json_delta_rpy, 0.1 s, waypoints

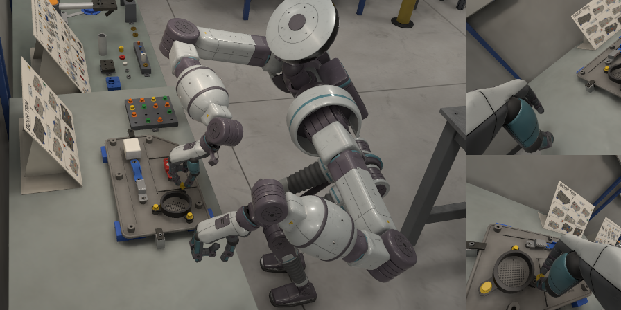R 559 276 100, -1 -1 -100, 91 -42 -1, 1, tips 21 43 154, 24 74 155, 9 55 79. L 519 664 194, 1 -1 -100, -100 2 -1, 29, tips 22 -24 153, 22 -93 155, 9 -54 92. Base. Camera 717 1616 1348, -17 -75 -64, -98 14 10

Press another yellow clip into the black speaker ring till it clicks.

{"right": {"position": {"x": 0.3, "y": 0.7, "z": -1.1}, "rotation": {"roll": 0.1, "pitch": -0.1, "yaw": 0.1}, "grip": 0.00, "thumb": {"thumb_x": 0.9, "thumb_y": 8.1, "thumb_z": -2.0}, "index": {"index_x": 1.0, "index_y": -8.0, "index_z": -2.2}, "middle": {"middle_x": 0.0, "middle_y": -0.9, "middle_z": 0.5}}, "left": {"position": {"x": -0.9, "y": 0.0, "z": -0.5}, "thumb": {"thumb_x": -0.3, "thumb_y": 0.3, "thumb_z": 0.0}, "index": {"index_x": 0.0, "index_y": 0.4, "index_z": -0.7}, "middle": {"middle_x": 0.0, "middle_y": -0.1, "middle_z": 0.2}}, "base": {"forward": 0.5, "left": 0.1, "turn_left": 0.0}}
